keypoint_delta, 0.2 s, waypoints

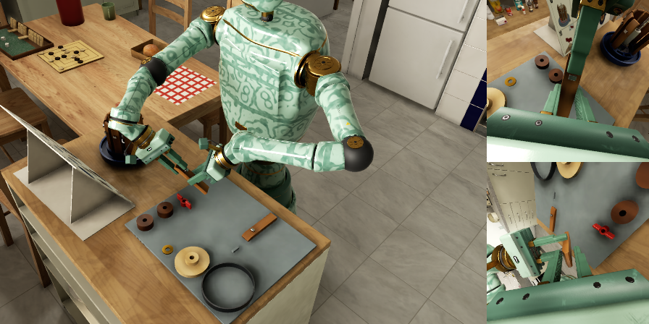R -156 856 933, 69 71 -12, -70 70 12, 24. L -114 887 926, -70 70 12, 17 0 99, 27. Base. Camera 1033, 2 66 75, 100 -4 0

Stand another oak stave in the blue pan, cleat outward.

R500500501500501499500501499 L500500500495500474504500527 B500500500
